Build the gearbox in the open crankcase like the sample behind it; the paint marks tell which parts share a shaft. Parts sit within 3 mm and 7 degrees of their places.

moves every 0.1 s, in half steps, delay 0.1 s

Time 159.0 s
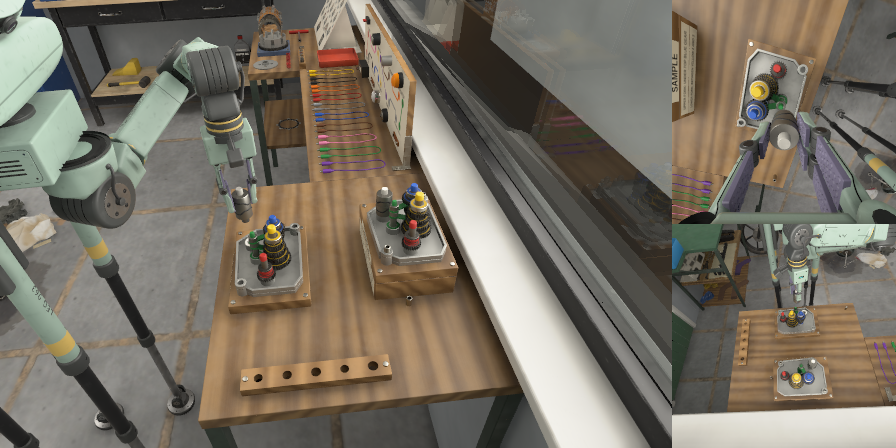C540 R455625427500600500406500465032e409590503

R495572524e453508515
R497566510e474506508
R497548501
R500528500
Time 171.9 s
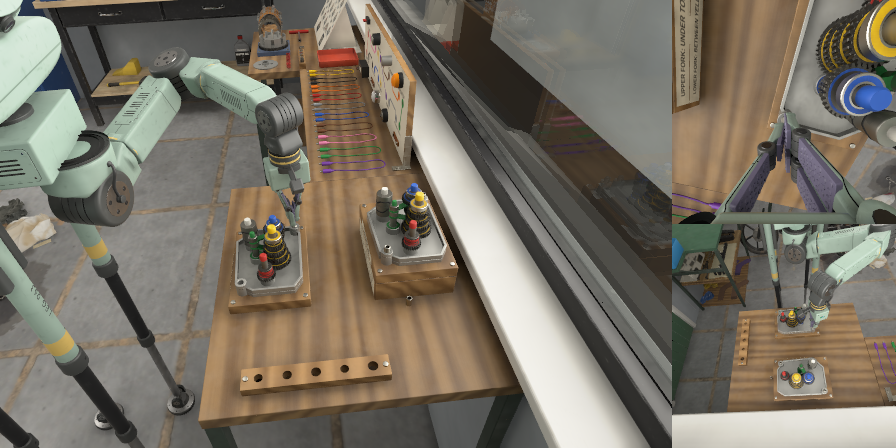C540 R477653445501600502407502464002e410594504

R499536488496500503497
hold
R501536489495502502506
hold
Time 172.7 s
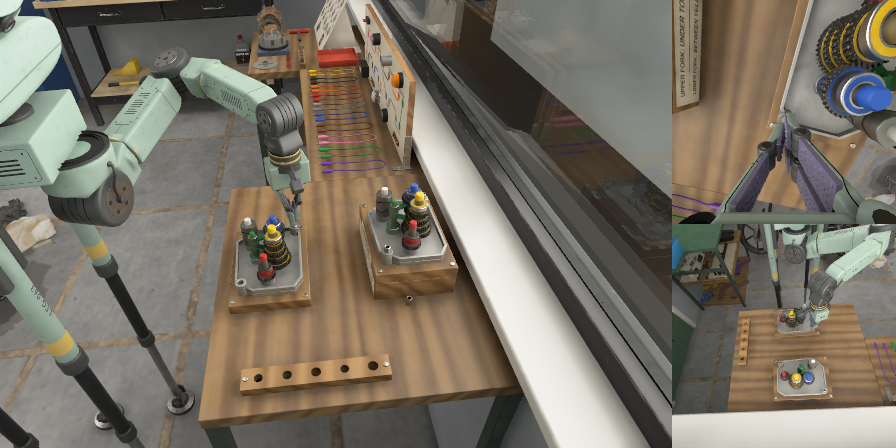C540 R477653445501600502407501464001e410594504

R504504500500500500500
hold
R504504500498500499507
hold
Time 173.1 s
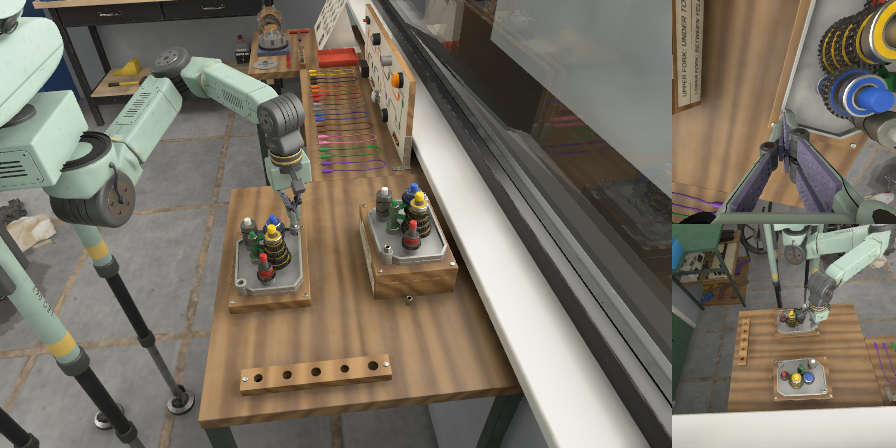C540 R477653445500600502407501464000e410594504

hold
hold
R499506497500500500500
R500504500
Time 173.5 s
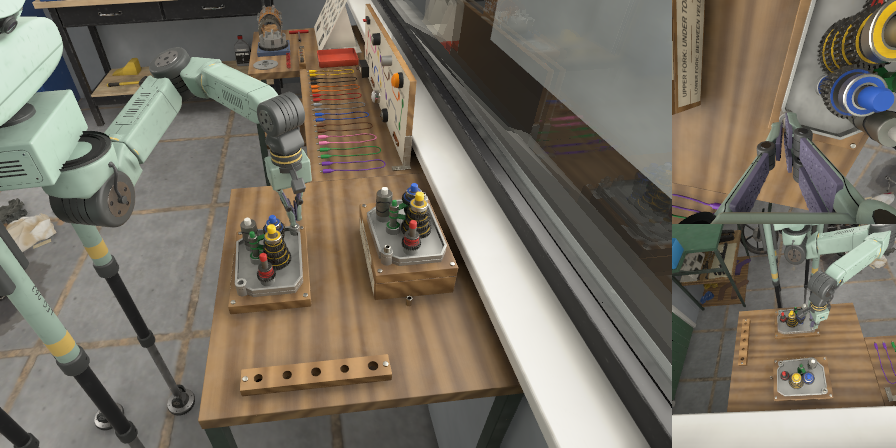C540 R477653445501600502407501464003e410594504

R500502500
hold
hold
R500500500500500500505
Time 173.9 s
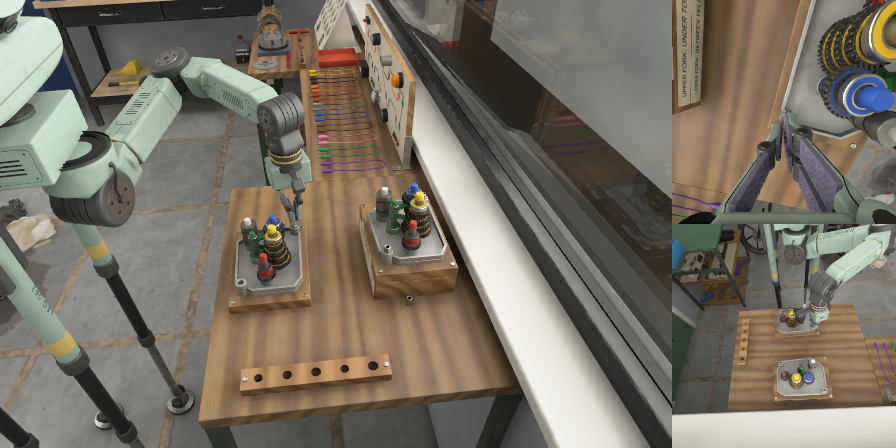C540 R477653445501600502407501464003e410594504

R500498500
R500494500
R500492500
R500490500497500501500
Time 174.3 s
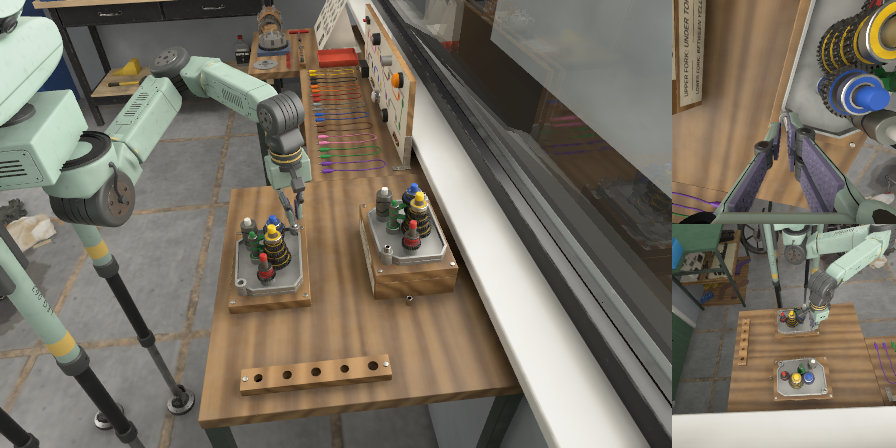C540 R477651445501600502407501464008e410593504

R500488500
R500486500500500500518
R500484500500500500500
R500486500
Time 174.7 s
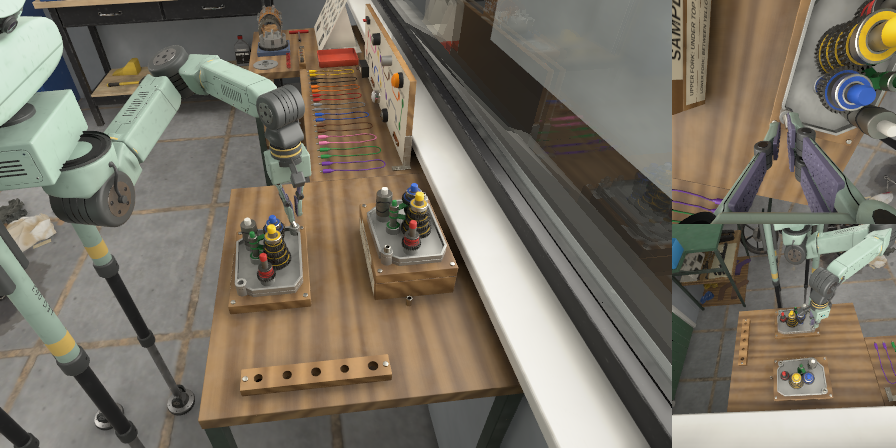C540 R477648444500600501407501464013e409592504

R500490500
R500494500497500501500
hold
R500500500500500500500
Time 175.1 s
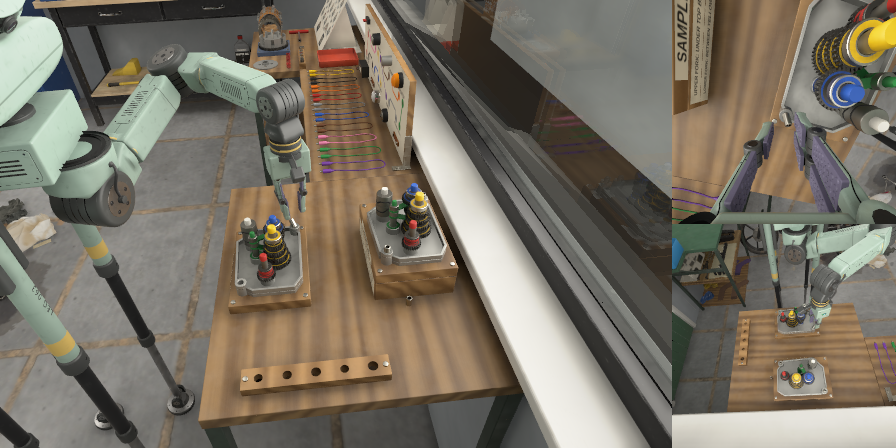C540 R477647445500600499407500464026e409592504

R500500500
hold
R499500502498500499497
R496504503488494492497
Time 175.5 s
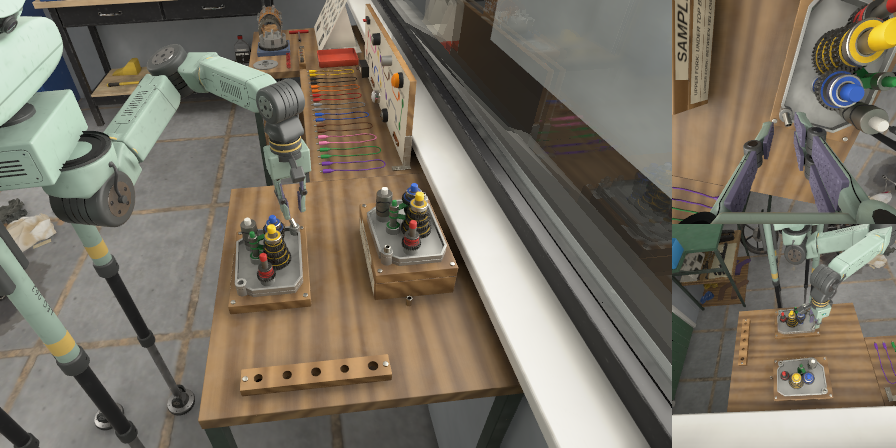C540 R477646445500600499407500464026e409592504

R494508504477488487497
R492510507472488484500
R492510507472488484500
R492510507473486483500
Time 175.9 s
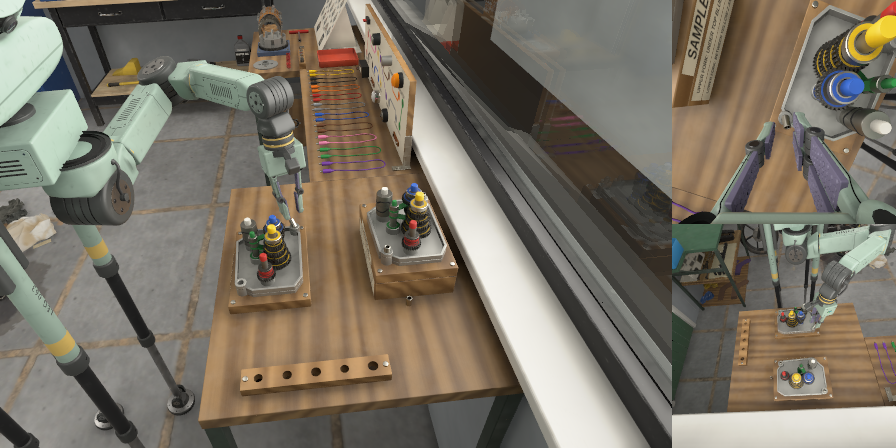C540 R476648446512598481410502456023e396603509

R492508507473486483500
R491508505472488484500
R493510505470488484500
R492510507472488484500
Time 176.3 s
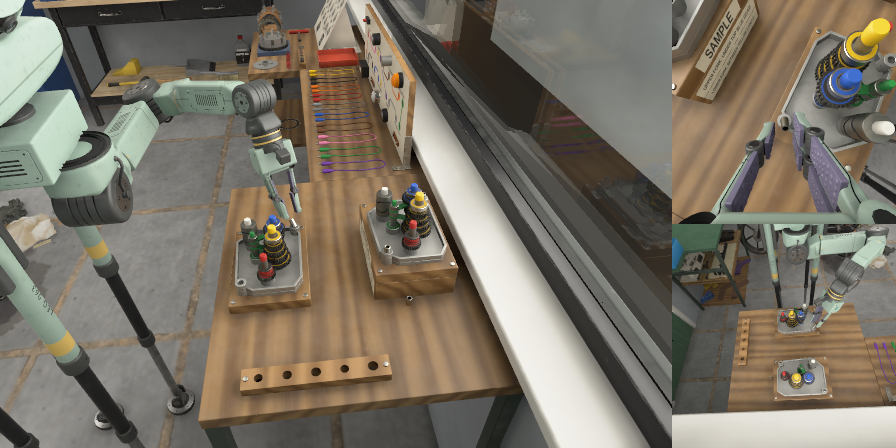C540 R474650447526589463416503446023e381619511

R492508507472488484500
R492508507472488484500
R493508505474488485500
R498510499485492490500
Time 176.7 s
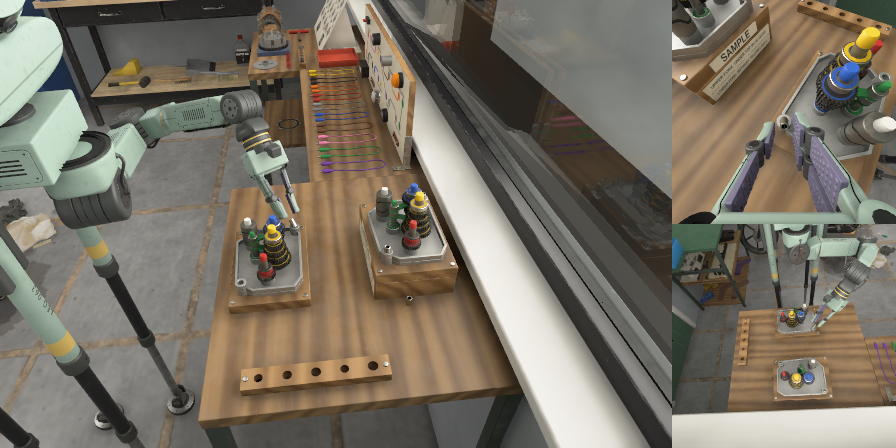C540 R472652449540576449421500438023e367635508

R505512494
R509514491
R508512493500500500500
R503508493
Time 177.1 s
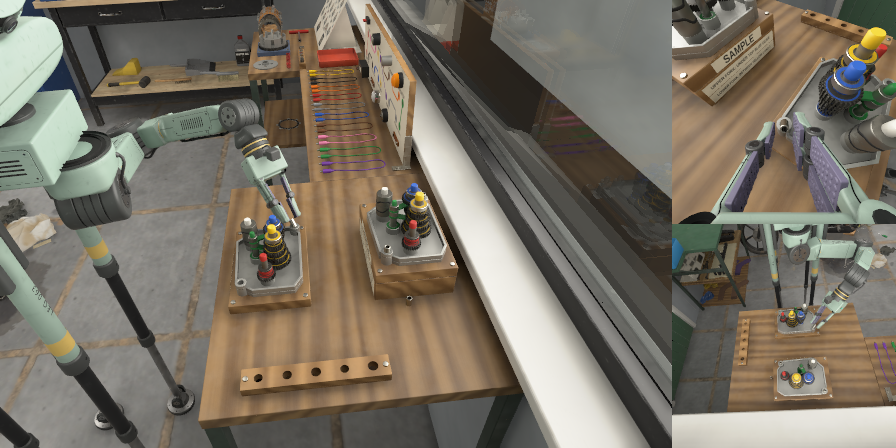C540 R474655447542574448422500437023e367638507

R502504496
hold
hold
R500502500500500500483
hold
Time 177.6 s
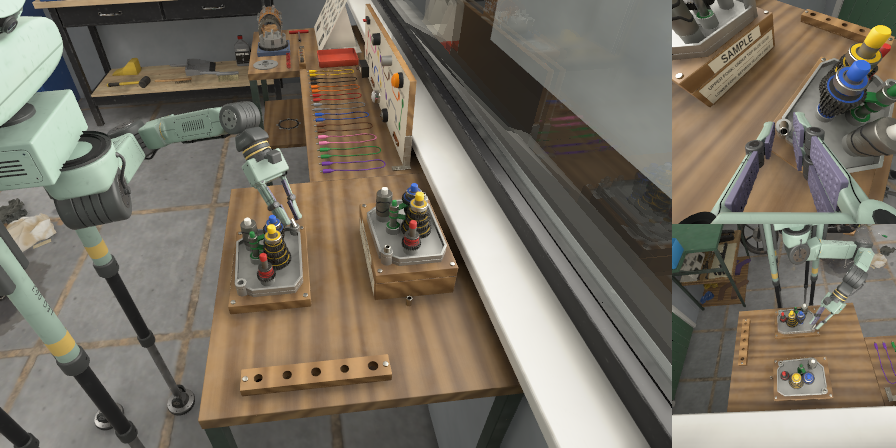C540 R474655447542574448422500437023e367638507

hold
hold
hold
hold
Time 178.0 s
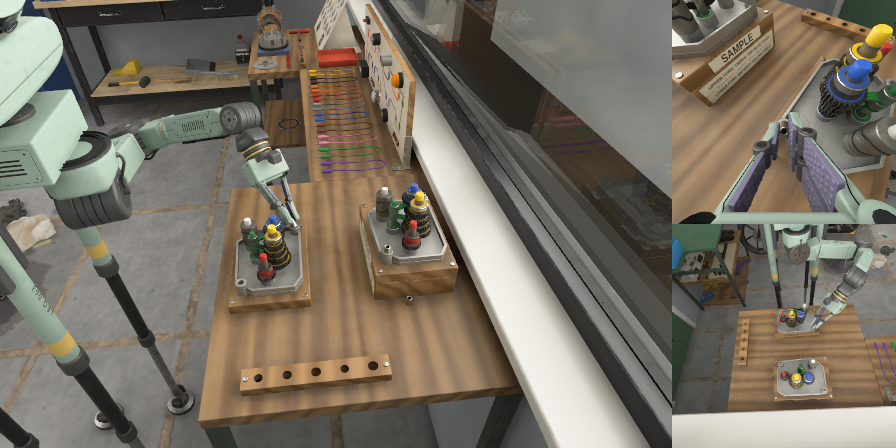C540 R474655447542574448422500437010e367638507

hold
hold
hold
hold
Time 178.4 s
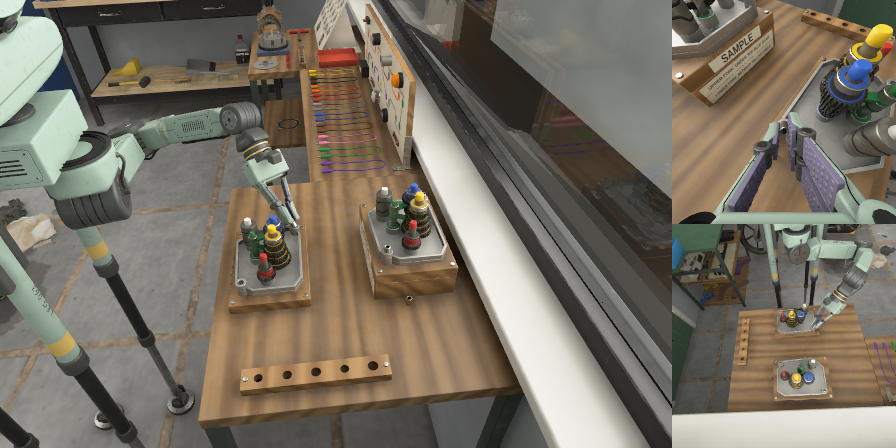C540 R474655447542574448422500437009e367638507

R500498500
R497494501
R496490503
R496490505
R497492505
R498494504502500501500
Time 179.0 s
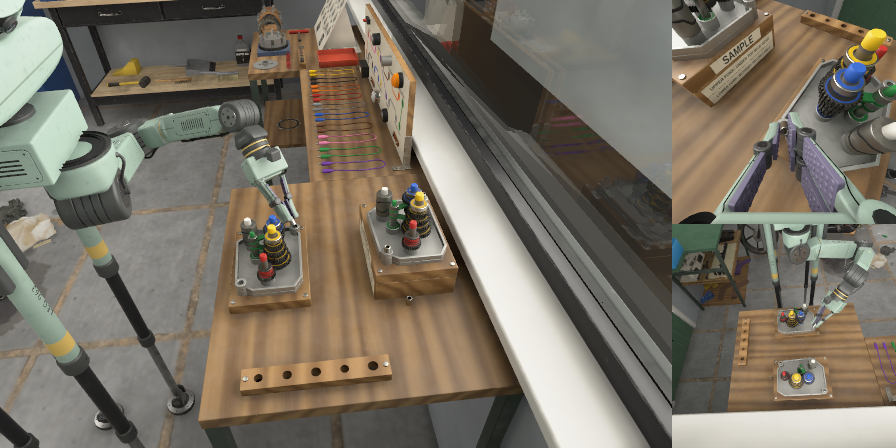C540 R473654447542574448422500437009e367638508

R501494498511500510500
R503496495521500517500
R505498494524500520500
R508496493524500520500
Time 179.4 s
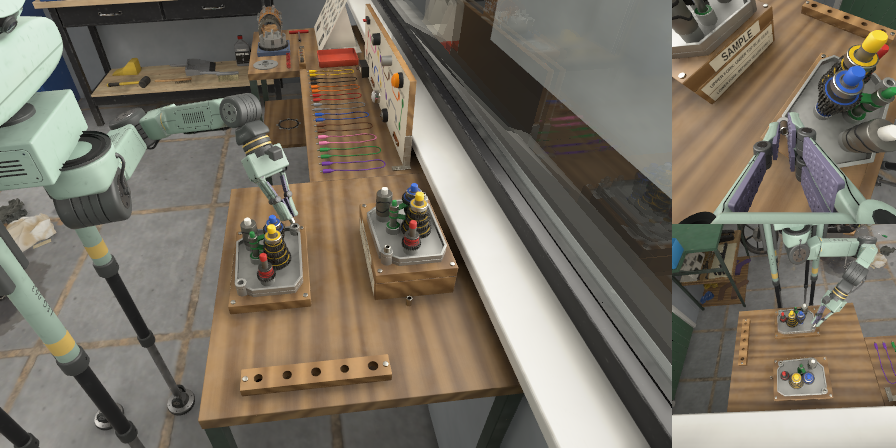C540 R474653447535582456422500437009e375625510

R506496492525500521500
R505496494525500521500
R505496494525500521500
R505496494525500521500
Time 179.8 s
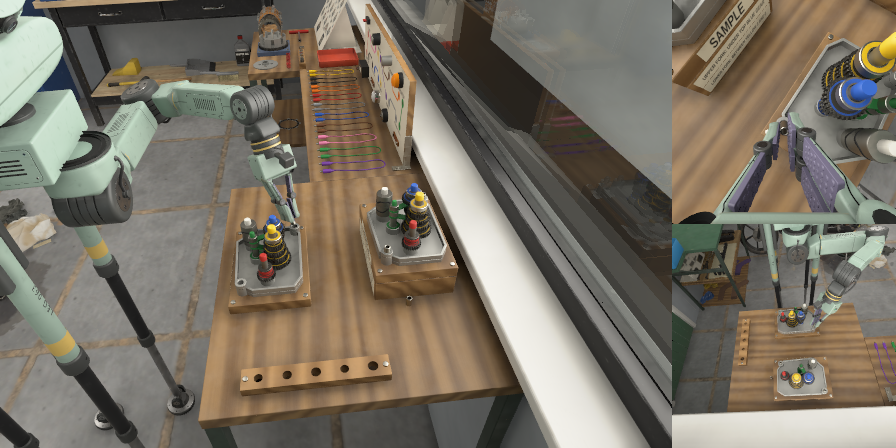C540 R475652446522594472422500437009e389608510

R505496494526500519500
R505496494524500518500
R505496494524500520500
R505496494522500519500
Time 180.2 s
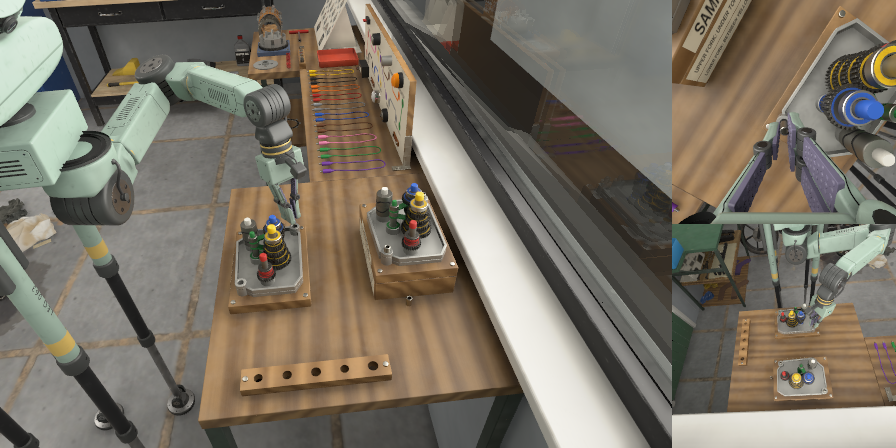C540 R476651444507599491422500437009e404594506

R504496495515500511500
hold
hold
hold
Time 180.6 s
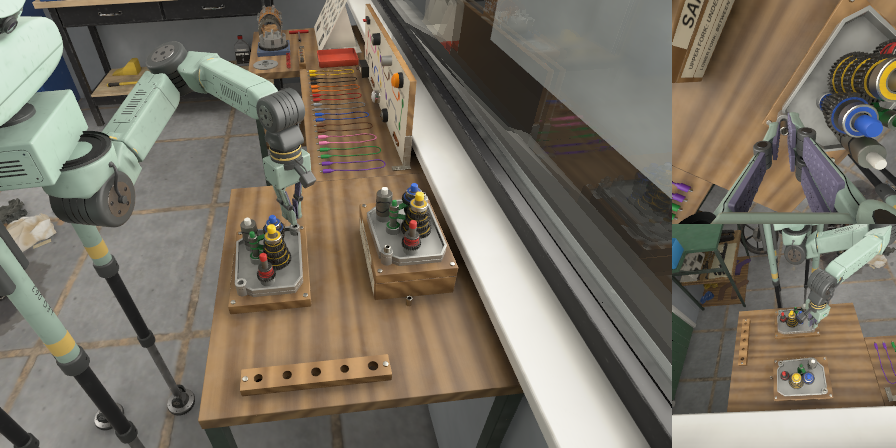C540 R477650443500600500422500437009e409590503

hold
R500504500
R499510502
R500512500
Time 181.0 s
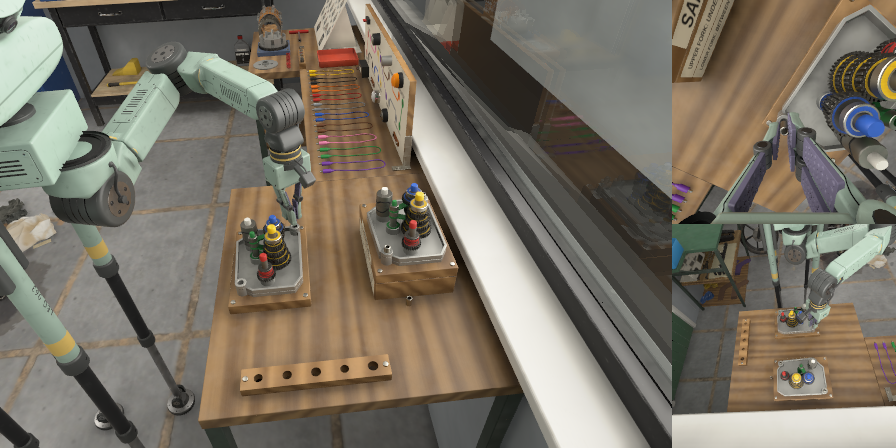C540 R477651443500600500422500437009e409591503

R500510500
R500510500
R500510500
R500510500
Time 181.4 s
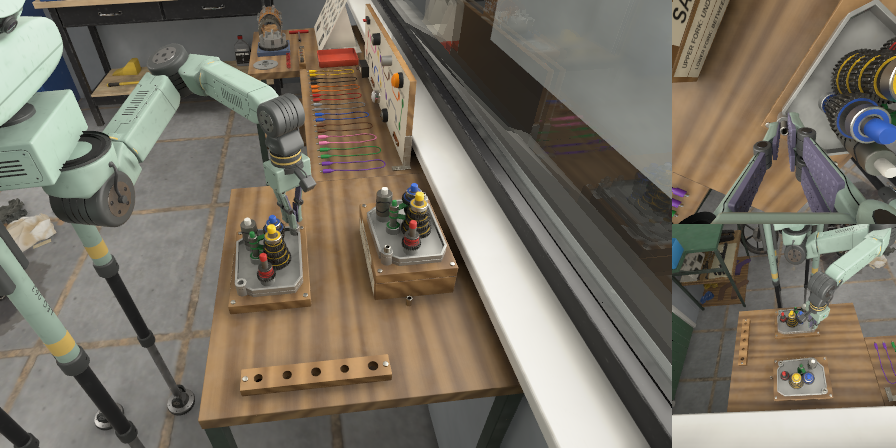C540 R477653443500600500422500437009e409592503

R500512500
hold
hold
hold
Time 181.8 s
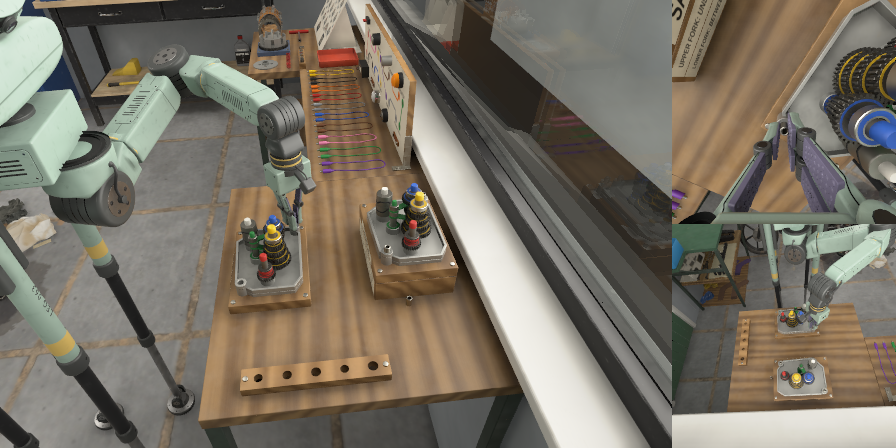C540 R477654443500600500422500437009e409592504

R500500500
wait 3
R500500500500500500510
R500500500500500500508
hold
hold
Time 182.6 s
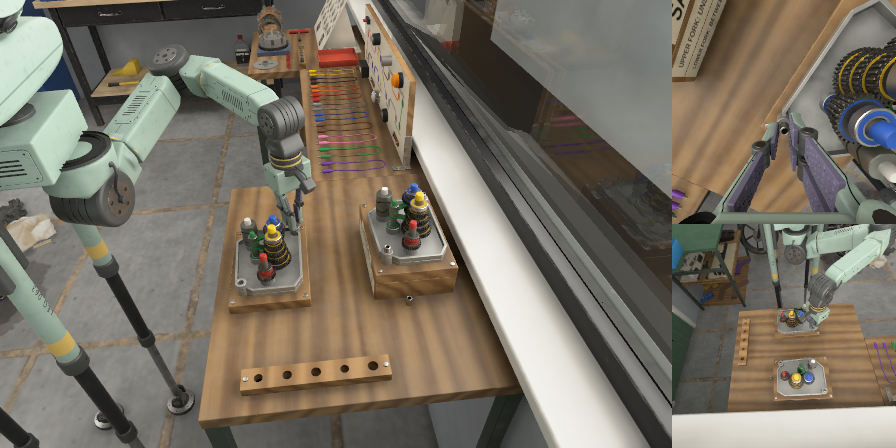C540 R477654443500600500422500437017e409592504

R500498500
R500490500
R500484500
R500486500
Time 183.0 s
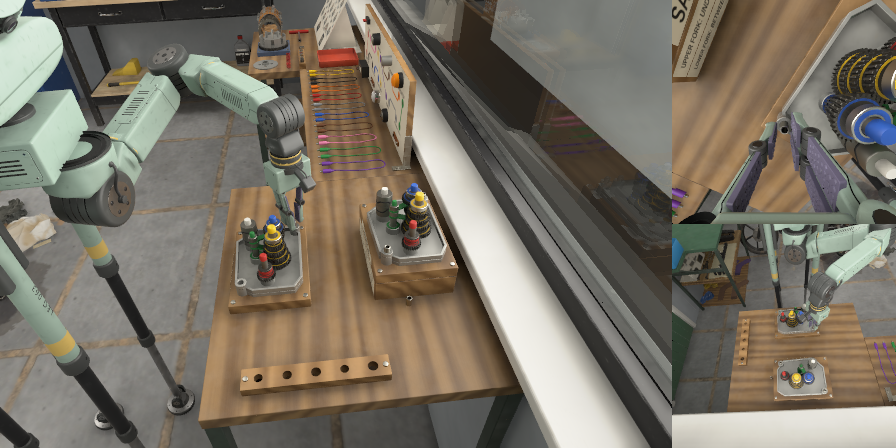C540 R477652443500600500422500437017e409591503

R501492498
R501496498
hold
hold
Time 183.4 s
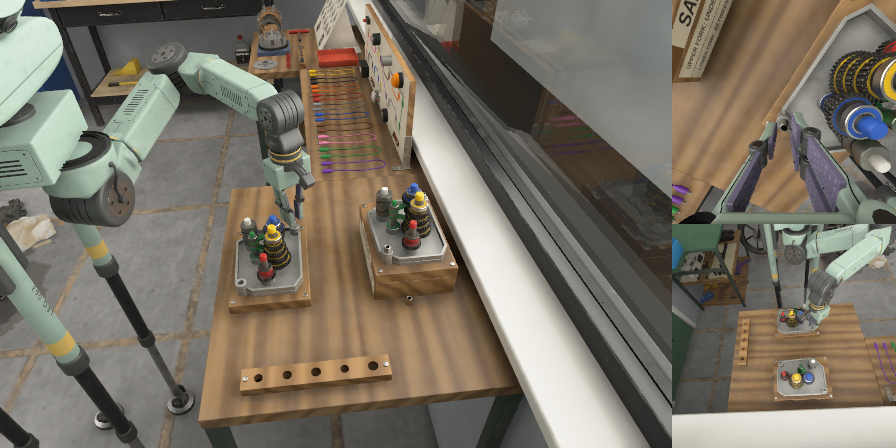C540 R477651443500600500422500437017e409591503

R500500500500500500489
hold
hold
hold
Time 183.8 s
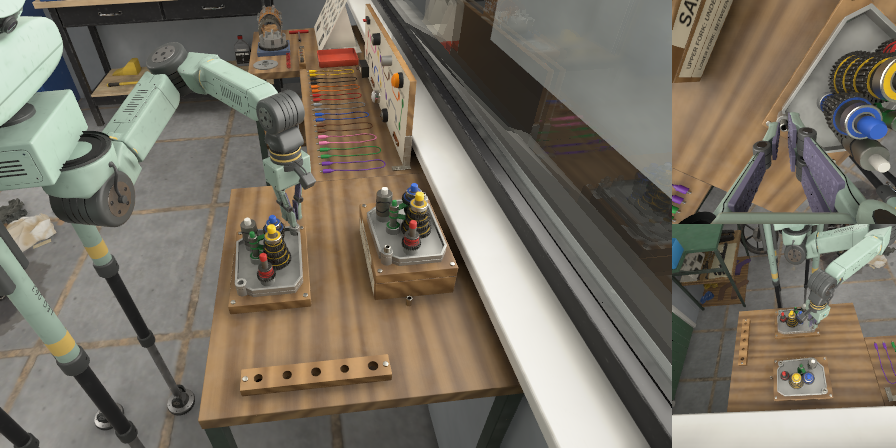C540 R477651443500600500422500437002e409591503

hold
hold
R500504500
R500508500
R500512500
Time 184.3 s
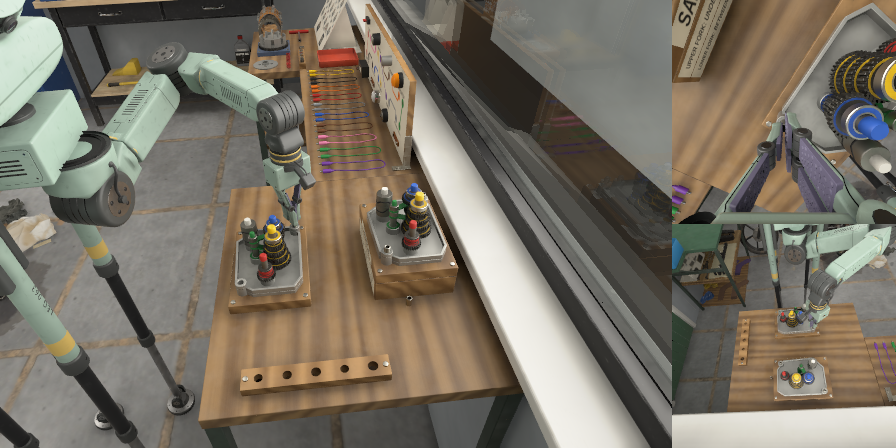C540 R477652443500600500422500437002e409591503

R500514500
R498516499
R498520499
R498524499
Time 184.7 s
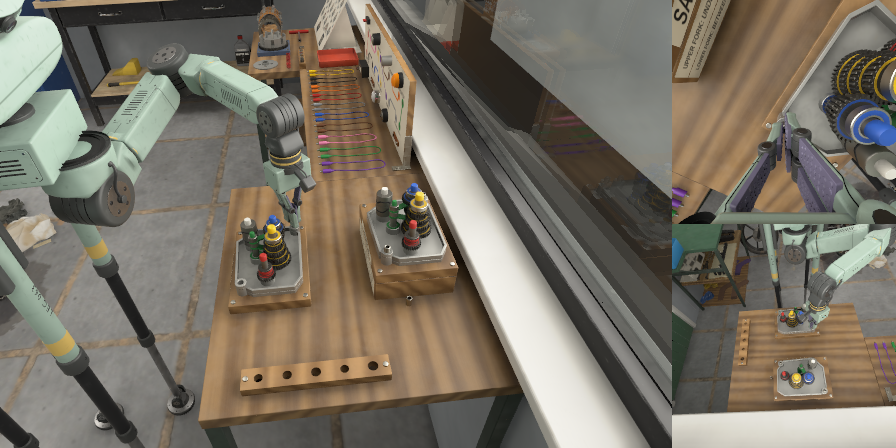C540 R477654443501600500422500437001e409592503

R498526499499500502497
R498530499
hold
hold
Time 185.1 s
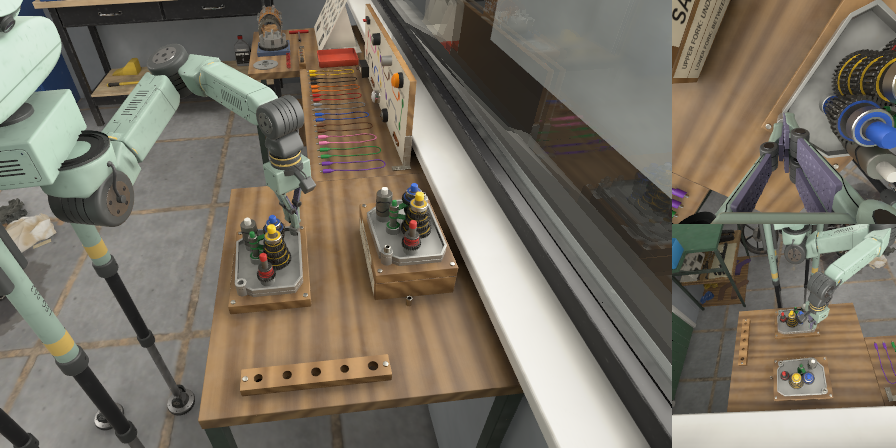C540 R477654443501600500422501437000e410592503

hold
hold
R508498493499502502503
R522468482
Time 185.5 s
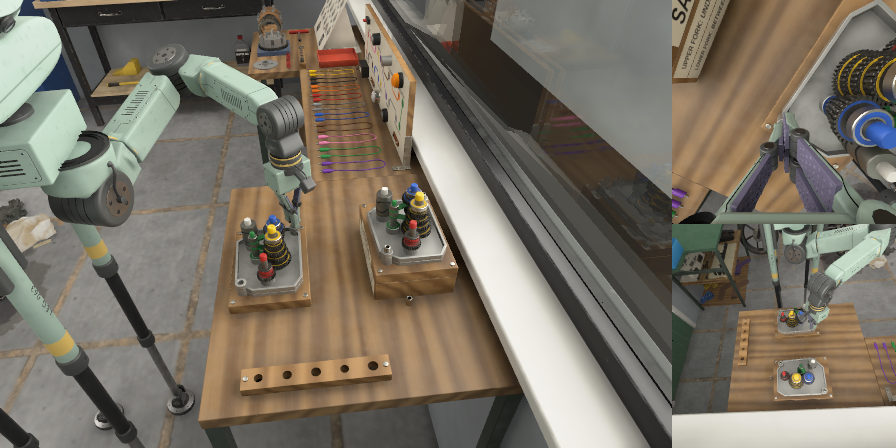C540 R477653443500600500422500438000e411592503

R546452464500504500500
R562452450500506500508
R572464441500508500500
R579470438500508500503
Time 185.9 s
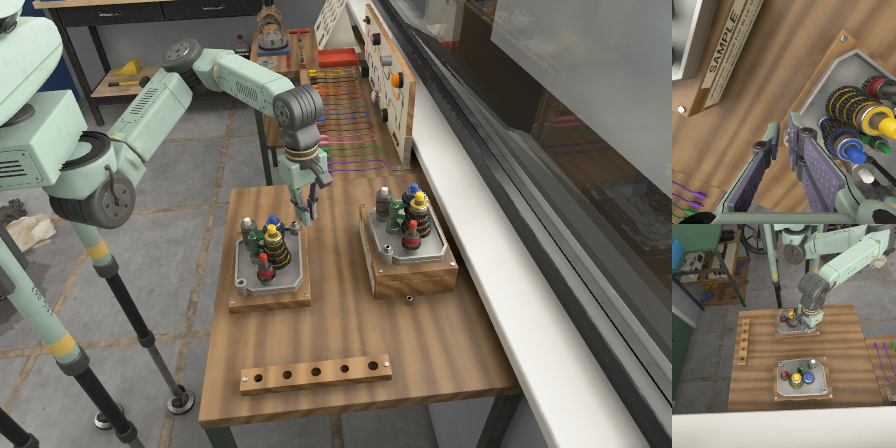C540 R490644433499600500419499441011e425587495

R582472435501508498500
R582474435501508498503
R581478437499508497500
R582480435499508497500
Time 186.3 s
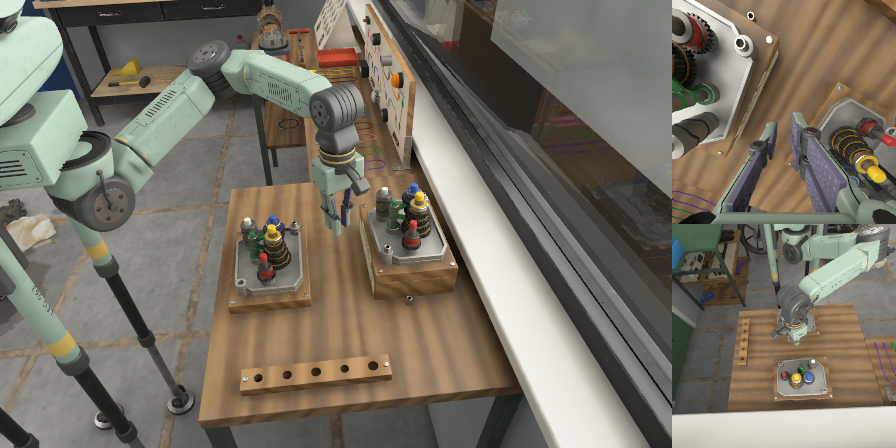C540 R507638418499600500416499446017e443585481

R582482435501508498500
R582486435501508498500
R585494434499508497500
R581506437499508497503
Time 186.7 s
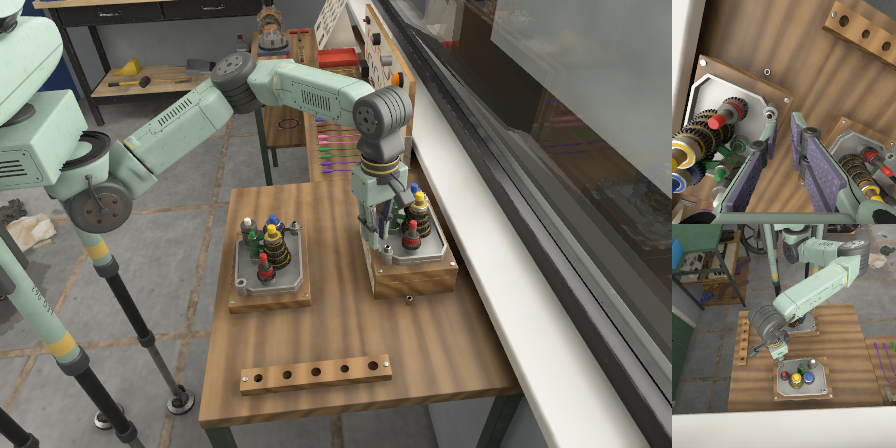C540 R525635404499600500413499451017e459586463

R572526446501508498503
R558548457501508498500
R538570472499508497500
R518584486499506497500
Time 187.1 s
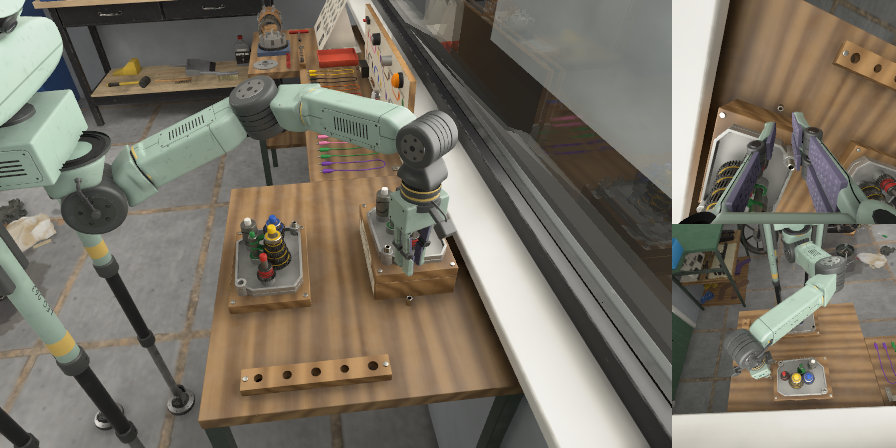C540 R538644393499600500410499457020e467593449

R505582498501506498500
R502570501
R502550501498502499500
R499534502
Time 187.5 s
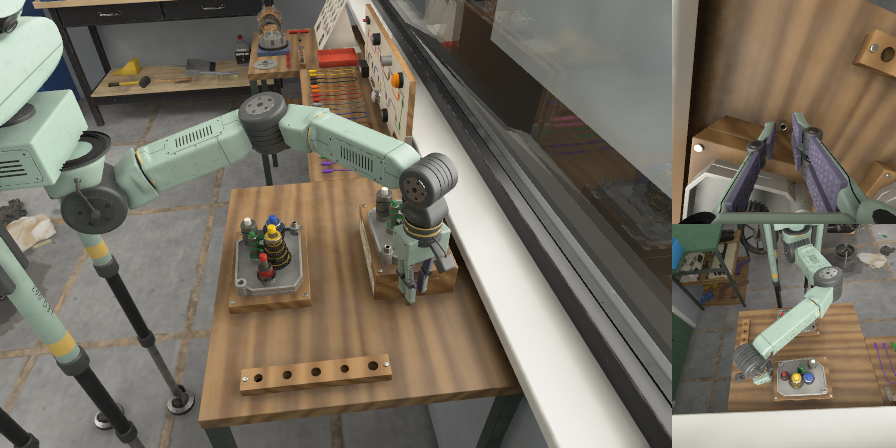C540 R538659393499600500409499459020e469600450

R499516502
hold
hold
R498510504
R496520509
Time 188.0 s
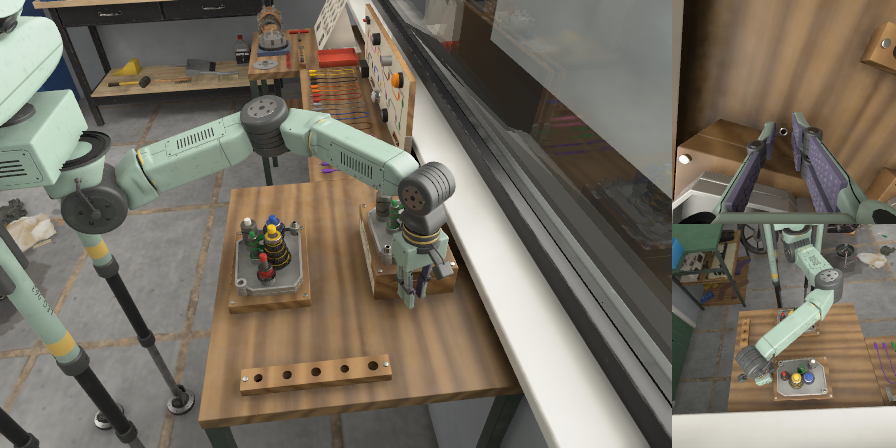C540 R538662393500600500409500459020e469601451

R497524507
R498518504
R499512502
R499506502500500500486
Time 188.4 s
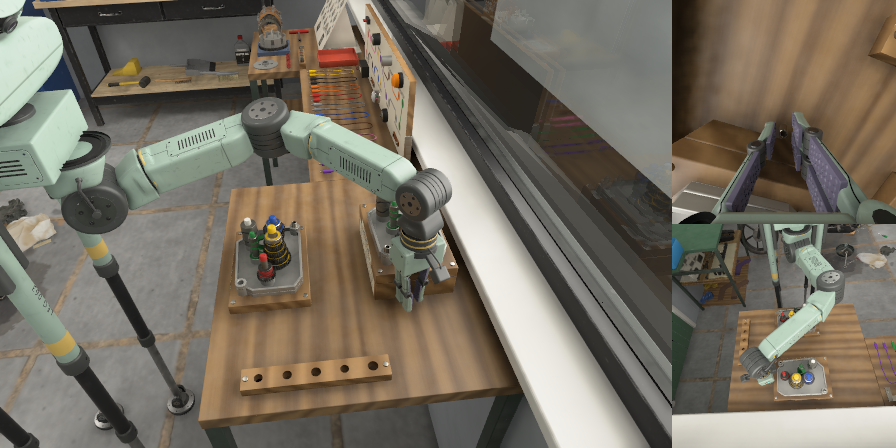C540 R538666394500600500409500459020e469603453

R500504500
R500504500
hold
hold
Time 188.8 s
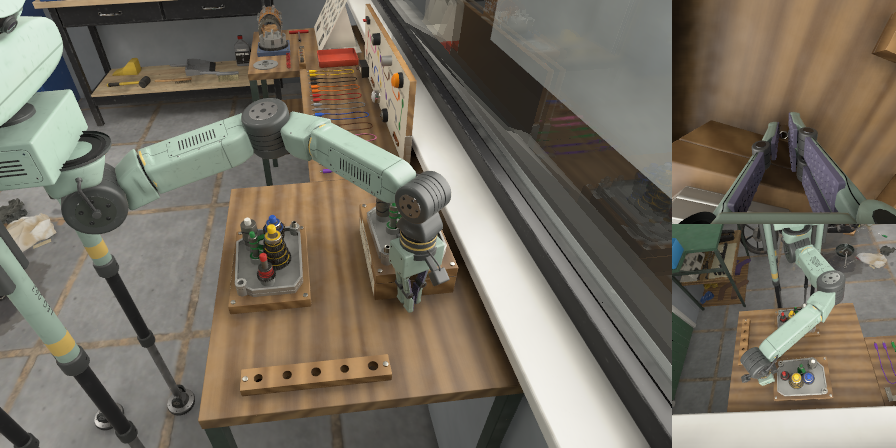C540 R538667395500600499409500459011e469604453

hold
hold
R488484492
R471466482
